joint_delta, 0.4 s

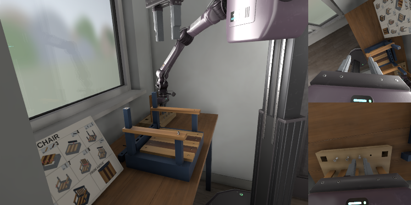R joints 48 59 -108 55 -32 9 133, 357 -528 89, 0 0 -100, 62 79 0, 22. L joints 135 38 -129 98 -78 32 -15, 504 236 576, 0 0 -100, 41 -91 0, 54. Torso joints 946. Base. Camera 629 712 546, -16 -95 -29, -98 18 -7

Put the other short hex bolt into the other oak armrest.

R467448505424516521504500 L500500500499500500500500 B500500500
